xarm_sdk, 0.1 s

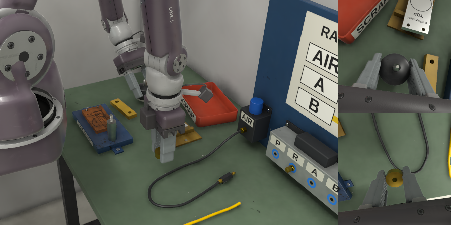R 347 -63 872, 0 1 -100, 2 -100 -1, 30. L 449 267 820, 18 -62 -76, -96 -28 0, 48. Base. Camera 44 -676 1424, 38 74 -55, 90 -44 3
right.set_servo_cartesian([346.6, -62.9, 872.2, -179.7, 0.0, 1.4])
right.set_gripper_position(274)
left.set_servo_cartesian([449.0, 267.0, 820.1, 179.9, -40.3, -73.4])
left.set_gripper_position(430)
base.move(0.0, 0.0, 0.0)

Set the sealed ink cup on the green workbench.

right.set_servo_cartesian([346.7, -63.1, 872.4, -179.7, 0.0, 1.4])
right.set_gripper_position(0)
left.set_servo_cartesian([449.2, 267.2, 818.4, 179.9, -40.4, -73.4])
left.set_gripper_position(341)
base.move(0.1, 0.0, 0.0)
